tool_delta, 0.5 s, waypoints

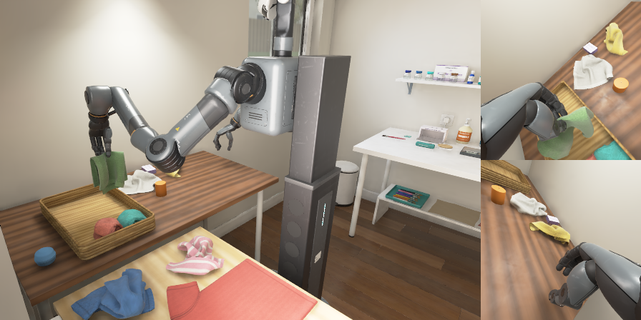R -80 517 1531, 0 100 -1, -99 0 16, 39, tips 17 19 124, 26 75 125, 6 75 125, -15 75 121. L -484 385 1049, 21 95 -23, 63 -31 -72, 4, tips 13 -39 122, 25 -58 124, 6 -61 125, -13 -54 121. Base. Camera 1378, 1 36 93, 100 -2 0

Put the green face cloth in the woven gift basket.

R500500500t500500500i500499500m500500500r500500500 L473528520497502491496t506484494i499511496m500506498r500499500 B500500500
